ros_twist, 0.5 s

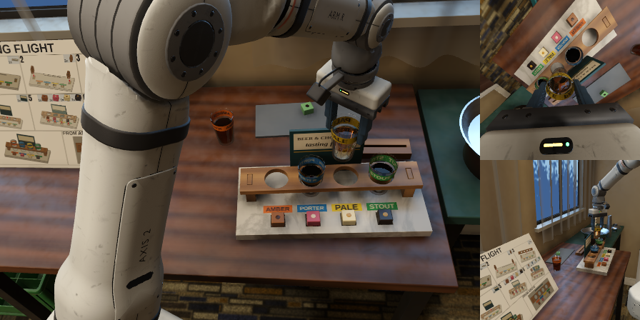R 562 -120 206, 0 1 -100, 23 97 1, 53. Base. Camera 31 -256 789, 52 37 -77, 47 -88 -10

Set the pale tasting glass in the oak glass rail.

twist: {linear: {x: 0.006, y: -0.018, z: -0.104}, angular: {x: 0.00, y: 0.00, z: -0.01}}
gripper: {position: 0.044}
cmd_vel: {linear: {x: 0.000, y: 0.000}, angular: {z: 0.000}}
